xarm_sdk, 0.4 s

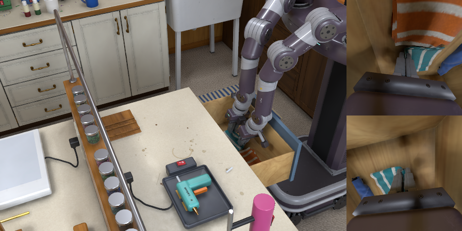R 403 -70 588, 14 -17 -98, -99 -2 -14, 10. L 401 18 582, 13 -36 -92, 99 1 13, 6. Base. Camera 1083 1066 1780, -25 -72 -64, -93 37 -4
right.set_servo_cartesian([402.5, -70.0, 587.6, -172.1, -9.7, -90.4])
right.set_gripper_position(90)
left.set_servo_cartesian([400.9, 18.2, 582.4, 171.9, 21.0, 87.7])
left.set_gripper_position(52)
base.move(0.0, 0.0, 0.0)

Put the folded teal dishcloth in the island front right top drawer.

right.set_servo_cartesian([402.0, -70.3, 587.3, -172.2, -9.8, -90.4])
right.set_gripper_position(71)
left.set_servo_cartesian([400.0, 19.1, 582.2, 172.2, 21.1, 87.8])
left.set_gripper_position(143)
base.move(-0.2, 0.0, 0.0)
